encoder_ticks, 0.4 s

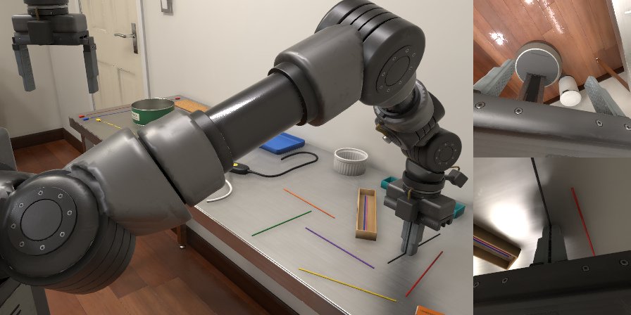R joints -46 131 -14 72 -27 44 -18, 447 -711 12, 0 0 -100, -76 -65 0, 2. L joints 152 -13 -124 78 -49 69 -172, 453 -59 308, 0 0 -100, 0 -100 0, 110. Torso joints 574. Camera -246 -456 484, 91 10 -40, 11 -99 0
1522,3539,1883,2866,1745,2547,1847,2,3777,1896,635,2930,1489,2830,94,110,574

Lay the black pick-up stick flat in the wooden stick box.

1547,3570,1868,2864,1744,2581,1815,0,3776,1897,635,2931,1490,2829,93,110,574
